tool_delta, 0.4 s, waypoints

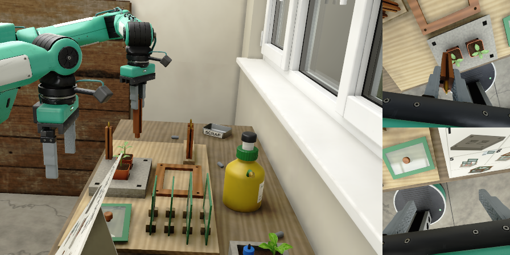R -241 325 709, 0 100 0, 2 0 -100, 110. L -144 323 1133, 0 100 1, -52 1 -85, 19. Base. Camera 567, 2 32 95, 100 -6 0

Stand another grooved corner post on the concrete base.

R500500500 L496642502499500446481 B500500500
